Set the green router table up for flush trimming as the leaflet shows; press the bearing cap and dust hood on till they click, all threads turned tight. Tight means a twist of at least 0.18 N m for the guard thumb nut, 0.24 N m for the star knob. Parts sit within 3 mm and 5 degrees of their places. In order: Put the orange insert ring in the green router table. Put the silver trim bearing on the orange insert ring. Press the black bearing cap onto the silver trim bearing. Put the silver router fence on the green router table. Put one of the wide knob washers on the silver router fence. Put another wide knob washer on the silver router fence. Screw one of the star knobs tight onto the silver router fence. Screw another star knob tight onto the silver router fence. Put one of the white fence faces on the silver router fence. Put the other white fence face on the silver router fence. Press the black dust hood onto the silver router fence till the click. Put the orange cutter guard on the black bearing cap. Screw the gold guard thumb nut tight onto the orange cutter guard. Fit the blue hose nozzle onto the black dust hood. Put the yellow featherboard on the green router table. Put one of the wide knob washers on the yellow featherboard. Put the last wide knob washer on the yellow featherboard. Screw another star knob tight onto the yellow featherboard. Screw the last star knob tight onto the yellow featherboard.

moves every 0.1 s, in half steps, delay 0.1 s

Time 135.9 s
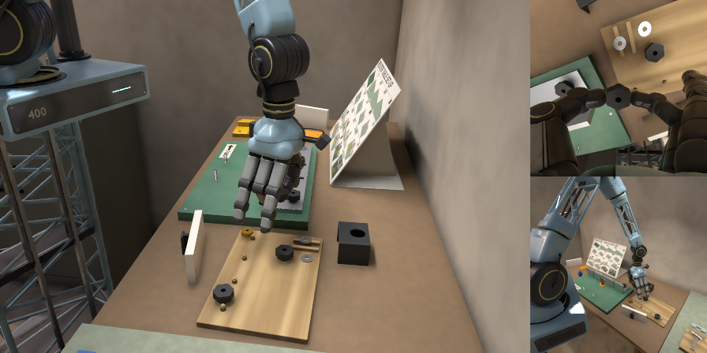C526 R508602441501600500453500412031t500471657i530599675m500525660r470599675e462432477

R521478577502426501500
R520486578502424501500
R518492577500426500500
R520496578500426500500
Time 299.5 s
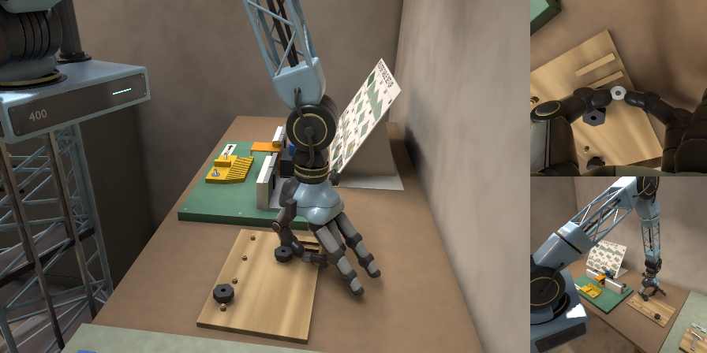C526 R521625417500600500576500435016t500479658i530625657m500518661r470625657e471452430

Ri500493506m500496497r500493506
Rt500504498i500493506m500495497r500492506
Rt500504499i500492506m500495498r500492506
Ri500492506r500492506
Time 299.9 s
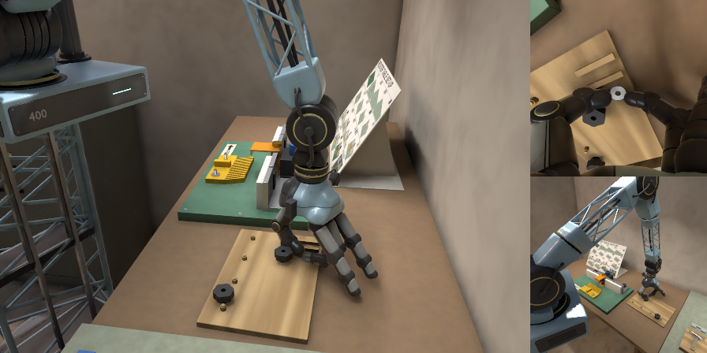C526 R521625417500600500576500435016t500478658i530619662m500518660r470617663e471452431

Ri500492506r500492505
Ri500492505r500492505
Ri500493504r500492505
R500496500r500492505
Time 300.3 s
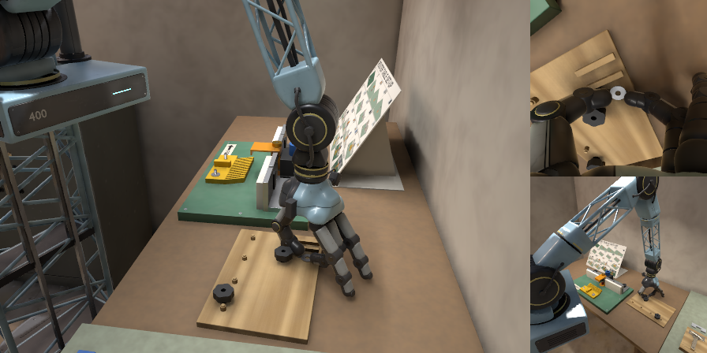C526 R521625417500600500576500435016t500479658i530609669m500518660r470608669e471452431

R500490500i500494503r500493504
R500486500t500503498i500495503r500496502
R500480500t500502499i500499501m500496499r500502499
R499468502500498500500i500503498r500506497
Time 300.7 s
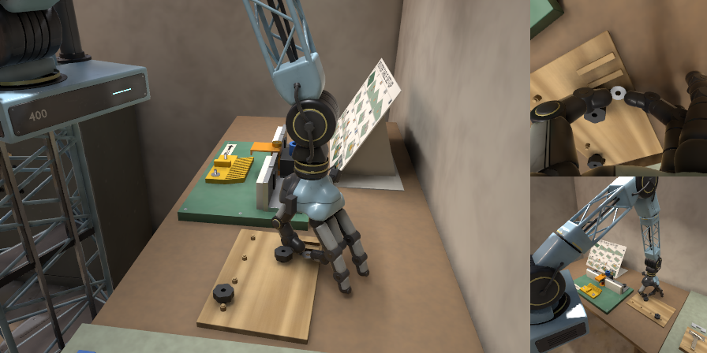C526 R521623417500600500576500435016t500479658i530602673m500518660r470601673e470451431

R496450502500496500500i500506497r500507496
R490428510500490500500i500505497r500505497
R481412523500480500500
R468410541500464500500i500502498m500496498r500503498
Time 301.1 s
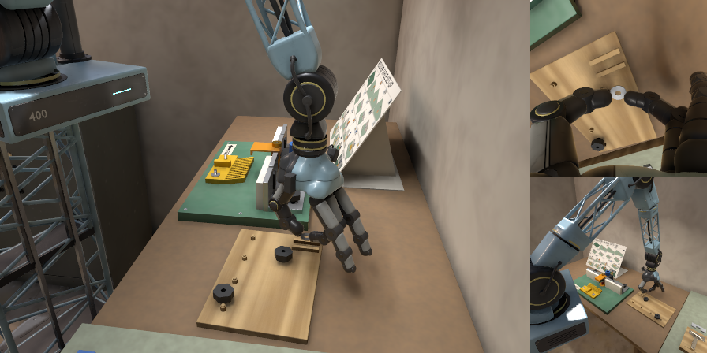C526 R520611419500600500579500439016t500479658i530608670m500518661r470608670e465443433

R456420554502450501500
R448440569500438503500i500501499r500501499
R445456576500432503500t500503498i500499501m500495497r500499501
R445474584500428503500i500497502m500494497r500496502
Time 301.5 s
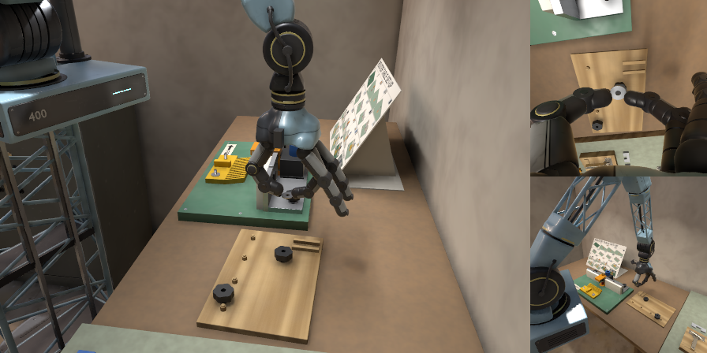C526 R510595431501600499596499474016t500479658i530609668m500518661r470610668e451428437

R448484583502428501500t500504498i500495503r500495503
R449494584502428501500i500494504r500495503
R451498585500428500500i500494503r500495503
R454500588500426500500
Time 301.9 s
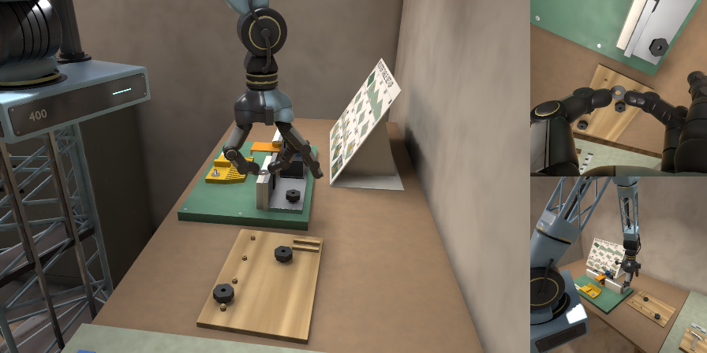C526 R499592448501600500596499527016t500479658i530605672m500518661r470605671e443422442

R457500587500428503500
R459500588500428503500
R462500591502428501500
R463500592502428501500i500499501r500498501
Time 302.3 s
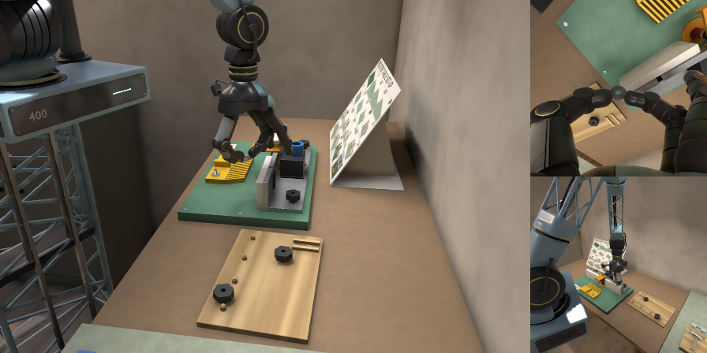C526 R489592467500600500569500573016t500479658i530601673m500518661r470602673e441419447

R467500590502428501500
R472500591502428501500
R472500593500428500500
R474502595500428500500e519510521
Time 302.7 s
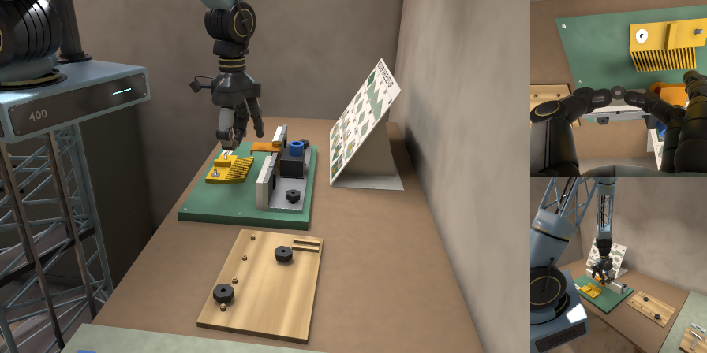C526 R482592486500600500522500598016t500479658i530600674m500518661r470600674e442419453

R476504596502428501500e526516519
R481508595502430501500e532520523
R482514598502430501500
R485524600502428501500
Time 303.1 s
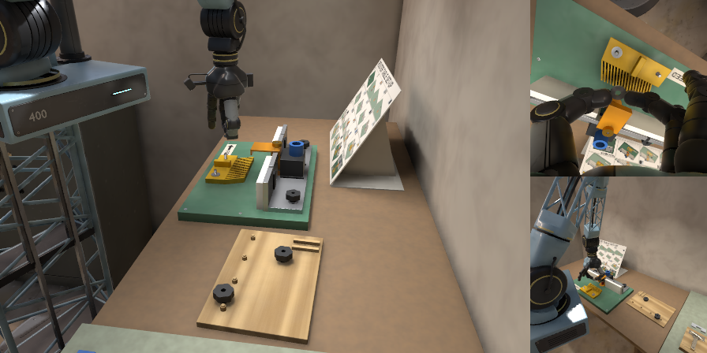C526 R477593507500600499469500595016t500479658i530600674m500518661r470600674e447421459

R487538594502430501500
R492558583503440500500
R494572567501454498500
R495570541501472498500
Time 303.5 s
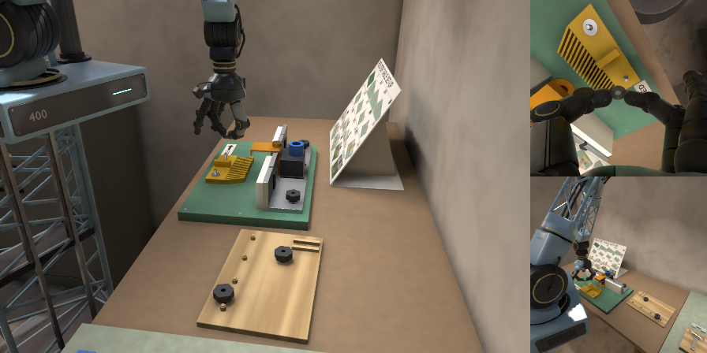C526 R474603526499600500428500570016t500479658i530600674m500518661r470600674e460431469

R497556518501488498500
R499532502
R501510498500500500500
Ri500501500
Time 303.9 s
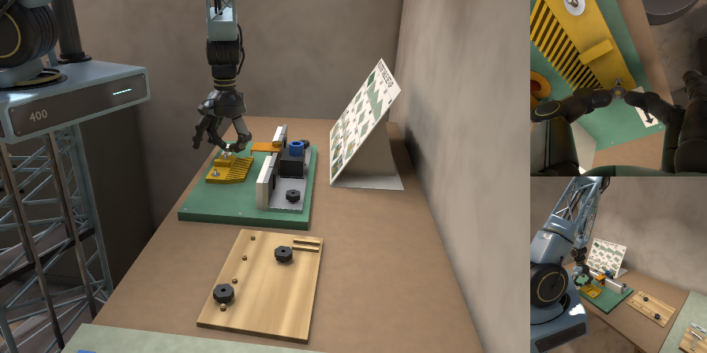C526 R474614530500600500422500563016t500479658i530600674m500518661r470600674e468440480

Rt500503499i500504498m500496498r500504498
Ri500506496r500506496
Ri500507496r500507496
Ri500506496r500506496
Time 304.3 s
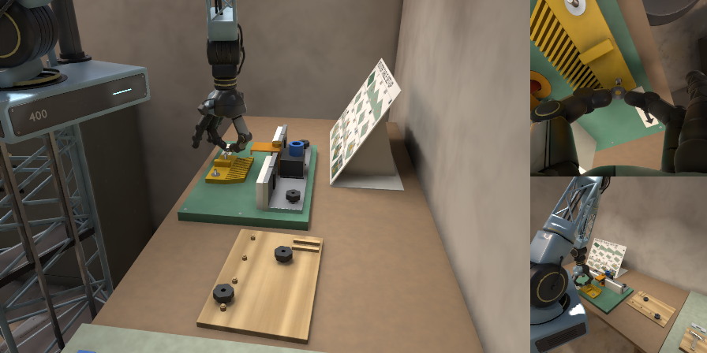C526 R474613530500600500422500563016t500479658i530604672m500518661r470604672e468440480

hold
hold
R498500499
R495500496i500502499r500502499
R495500494
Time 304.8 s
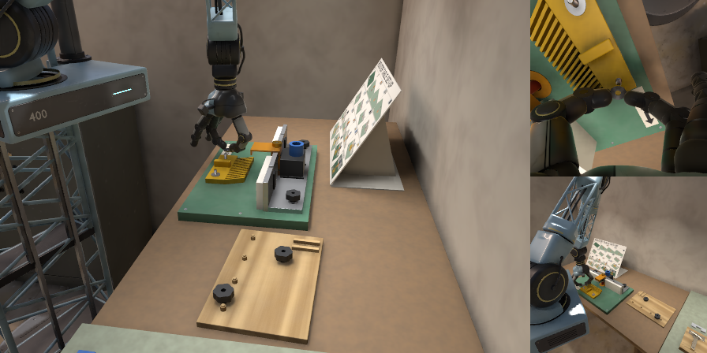C526 R474613529500600500422500563016t500479658i530609669m500518661r470609669e468440480

R495502494
R495504494
R495504494
R496504495
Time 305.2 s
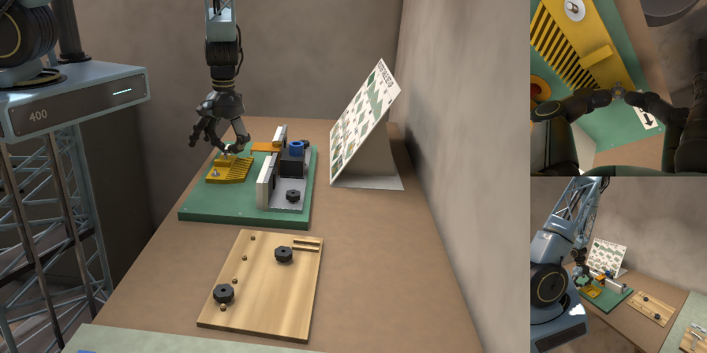C526 R473614528500600500422500563016t500479658i530611668m500518661r470611668e468439480

R497508498
R498510499
R500510500
R500510500
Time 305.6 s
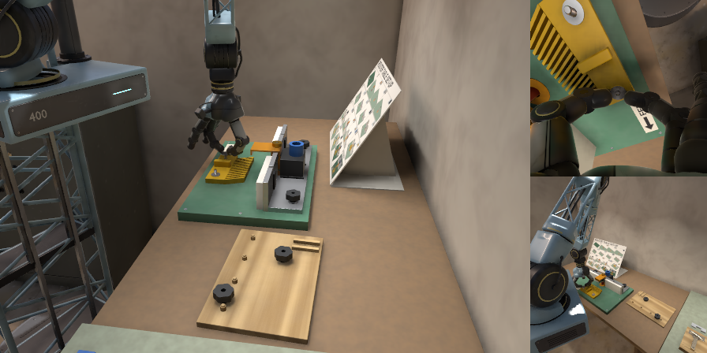C526 R472616528500600500422500563016t500479658i530611668m500518661r470611668e468440481

R498512499
R500510500
R500510500
R500508500
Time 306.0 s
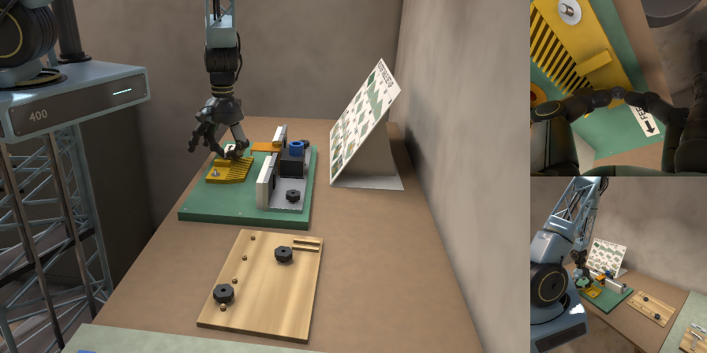C526 R472618528499600499422500563016t500479658i530611668m500518661r470611668e469442483

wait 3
Rt500501499m500498499
Rt500499500m500499500
Rm500501500
Rt500499500
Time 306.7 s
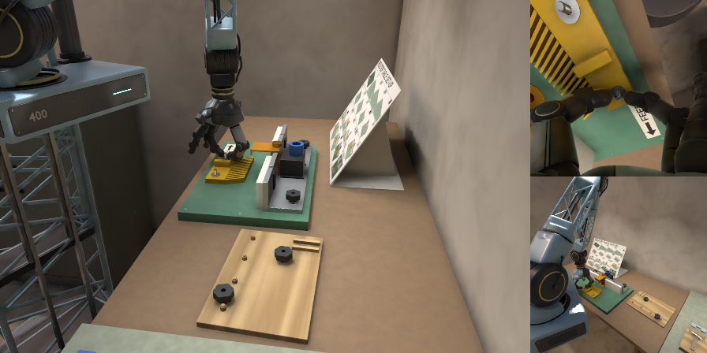C526 R472619528500600500422500563016t500478658i530611668m500518661r470611668e470442484

Rt500498500m500502500
Rm500502500
Rt500495500i500501499m500506500r500501499
Rt500492500i500507495m500509500r500507495
Rt500490500i500510492m500511500r500510492
Ri500511492r500510492
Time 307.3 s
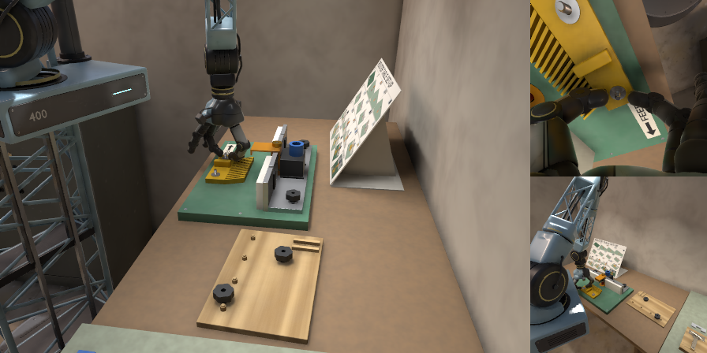C526 R472619528500600500422500563029t500473658i530614665m500525660r470614665e470442484

Ri500508494r500508494
Rt500498500m500503500
Ri500501499r500503498
Ri500501499m500502499
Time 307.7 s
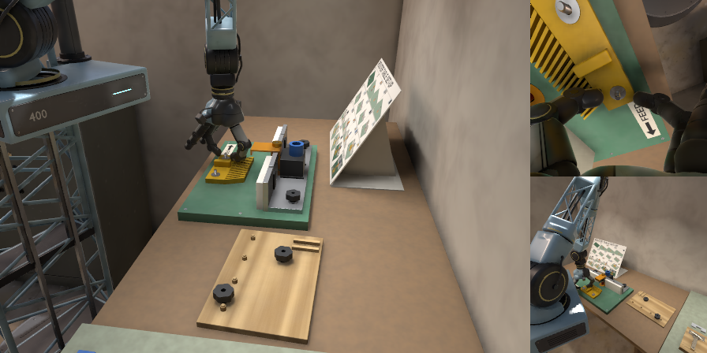C526 R472619528500600500422500563041t500467658i530624658m500531660r470624657e470442484

R500498500t500501500
R500494500m500500499
R500482497m500499500
R499466494
R500450480
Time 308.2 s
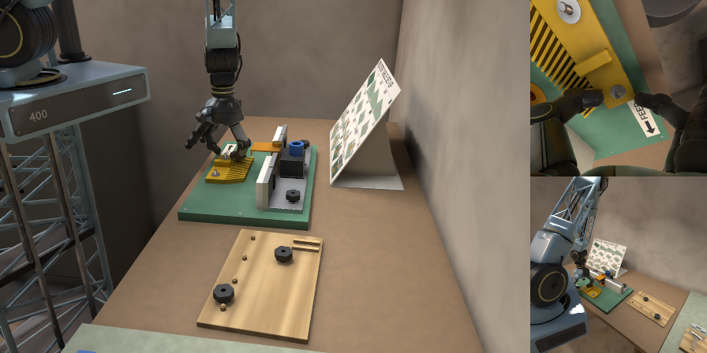C526 R472617528500600500422500563041t500467658i530623659m500532659r470625657e469441483

R499438457
R500442431i500502498
R501456410502502501500
R506472399
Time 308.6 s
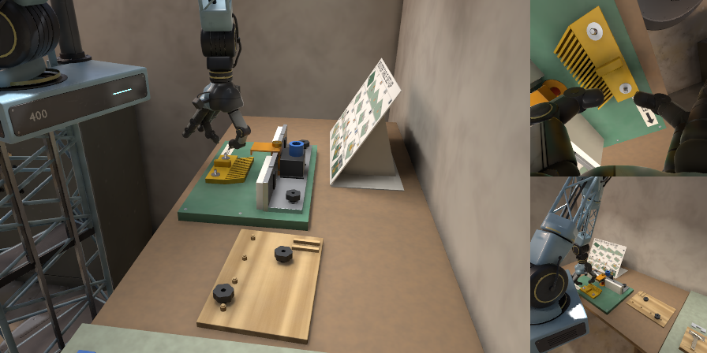C526 R472605519500600500422500563040t500467658i530623659m500531660r470625657e461432470

R510484394500502500500i500503497
R513492393
R516496396
R519498395500502500500
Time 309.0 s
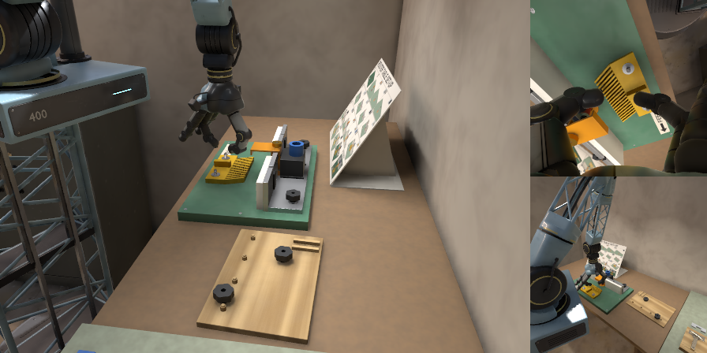C526 R475601497500600501423500564040t500467658i530623659m500531660r470625657e454427453

R522500395e475504418
R526500395e475508418
R531500399498502499500e474510422
R535500400e474512427
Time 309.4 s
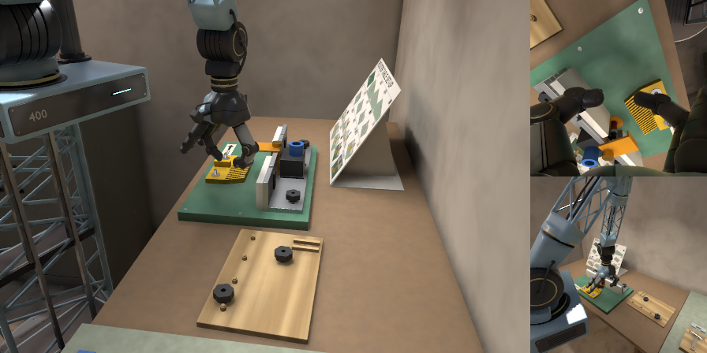C526 R480601475500600501423499564040t500467658i530623659m500531660r470625657e448427435

R535500400498502499500
R540500400
R543500403500502500500
R548502406
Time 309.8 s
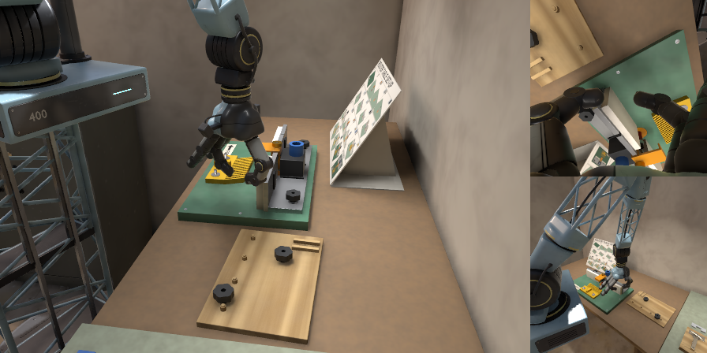C526 R488601454500600501424499565040t500467658i530623659m500531660r470625657e443431418

R551508406498502499500
R553514410498502499500
R553520413498502499500
R551534419
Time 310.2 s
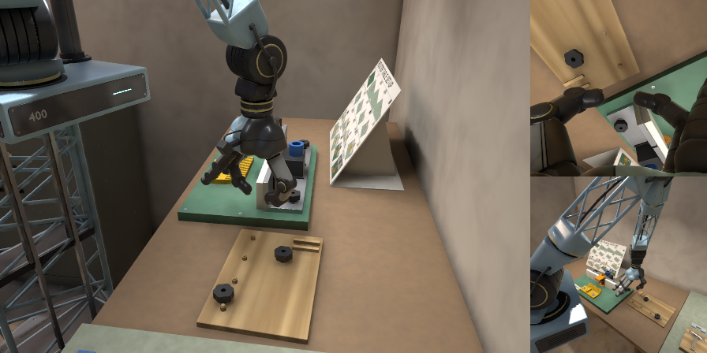C526 R499603434500600501425499566040t500467658i530623659m500531660r470625657e440438404

R549552429498502499500
R539558449
R523554472
R507538490
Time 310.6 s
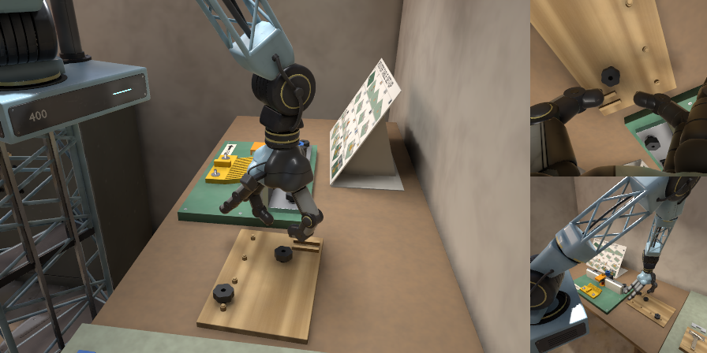C526 R509612419499600501426499567040t500467658i530623659m500531660r470625657e444450395

R501520498
R500508500
hold
R500500500
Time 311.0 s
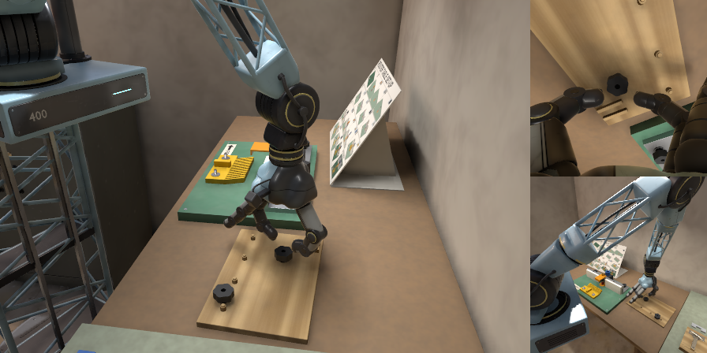C526 R510618418500600501426499567040t500467658i530623659m500531660r470625657e448453394

hold
hold
R500510497500502500500
R498520496500504500500
R498528496500504500500
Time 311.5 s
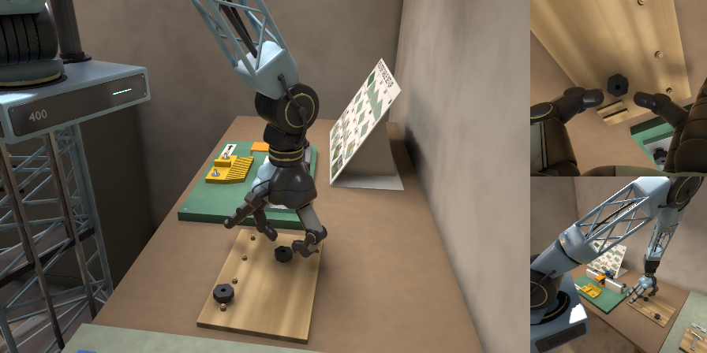C526 R510619418500600500426500567040t500467658i530623659m500531660r470625657e448454394

R500526497500504500500
R498522499
R498514499
hold
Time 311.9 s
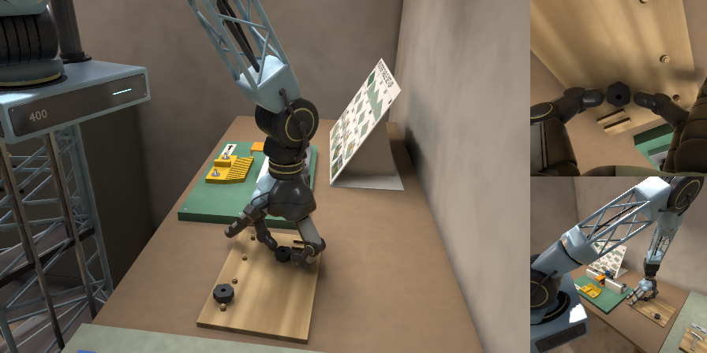C526 R509624417500600501428499569040t500467658i530623659m500531660r470625657e451457394

hold
hold
Rt500504500i500502498m500497500
Rt500505500m500496500
Rt500505500m500496500
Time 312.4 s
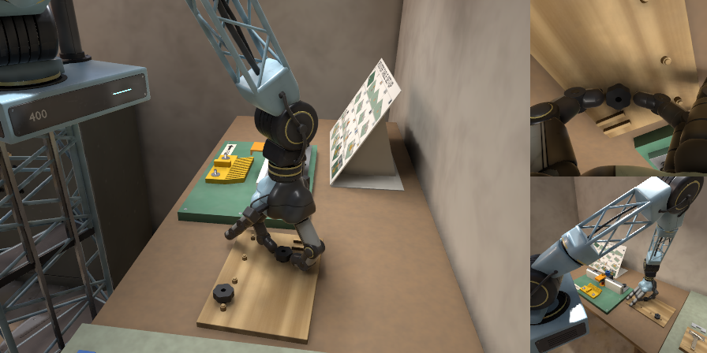C526 R509625417500600500428500569038t500469658i530622659m500530660r470625657e451457394

Rt500504500m500496501
Rm500496501
Rt500498500m500499500
Rt500500499i500502498m500497498r500499501
Rt500502498i500498502m500494497r500495505
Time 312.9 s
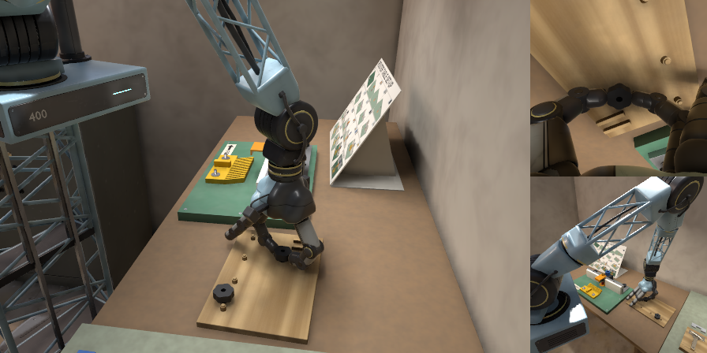C526 R509625417500600500428500569031t500472658i530622660m500526661r470625657e451457394

Rt500504498i500493505m500494497r500491507
Rt500505498i500492507m500493498r500492507
R500498500i500492506r500492506
R500494500i500492505r500492506
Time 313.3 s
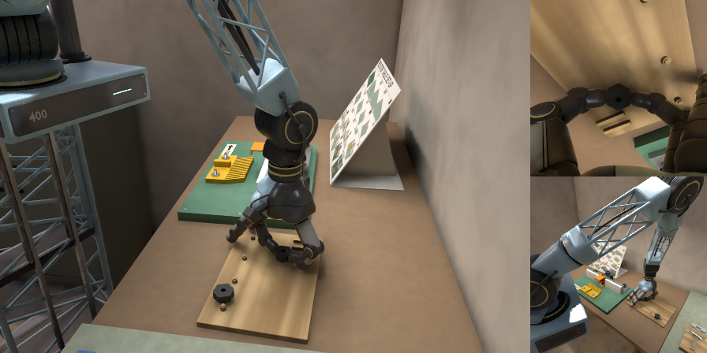C526 R509625417500600500428500569029t500472657i530615665m500525659r470617663e451457394

R500488500i500492505m500493498r500492506
R500484500i500492505r500492505
R498474503t500505498i500492505
R493460507i500492504r500498501
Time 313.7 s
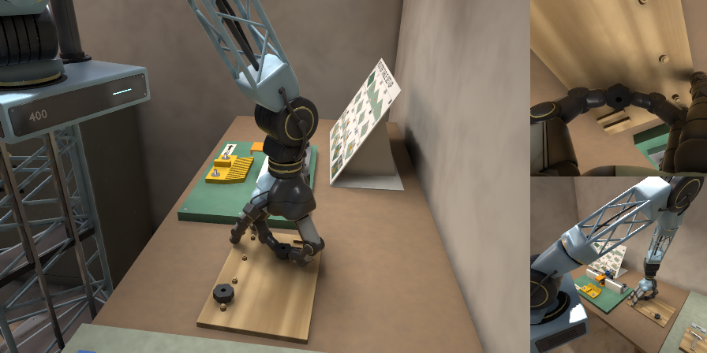C526 R509623417500600500428500569029t500472657i530607670m500525660r470609670e450456394

R479450519500498500500r500496502
R458446541500496500500t500505499i500496502m500492497r500495503e468446524
R442454564500494500500i500496502e473442537
R431468576500492500500e485444548
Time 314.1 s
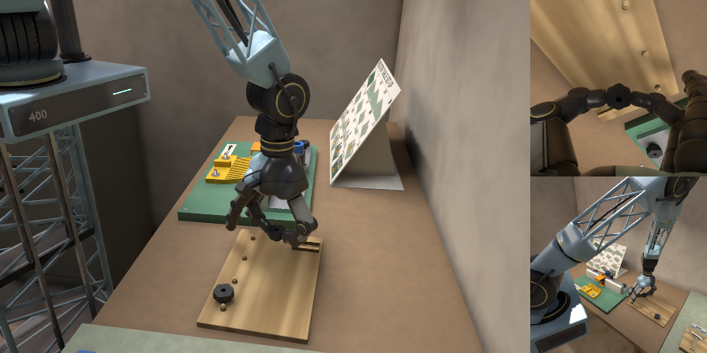C526 R505613422500600500427500568029t500473657i530599674m500525660r470603673e445447398

R432480584500490500500e497452555
R434488588499490502500
R438494593500492503500
R443498597502492501500
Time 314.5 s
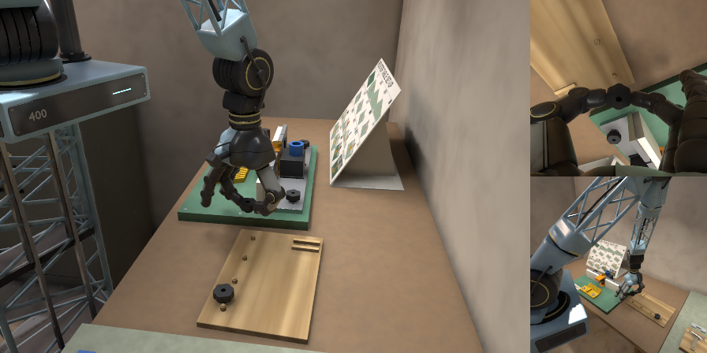C526 R490608438501600499423501563029t500473658i530596676m500525660r470600674e444436410

R447500597502492501500
R453500599502490501500
R458500603500490503500
R464500605499492502500e532494579
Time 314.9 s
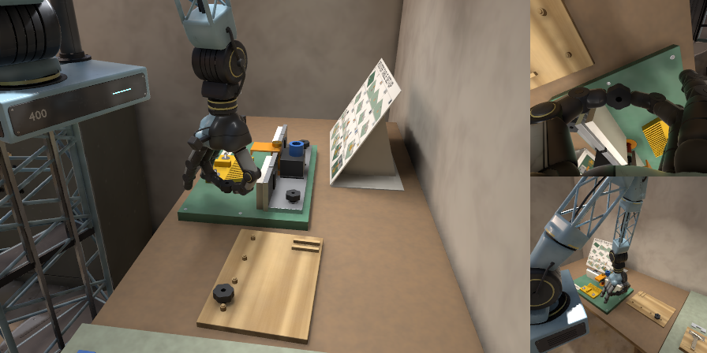C526 R479607459501600500419501559029t500473658i530596676m500525660r470600675e449430428

R470502607500492500500e530498578
R475502607502490501500e531502577
R479504608502490501500e532508572
R485506607500492500500
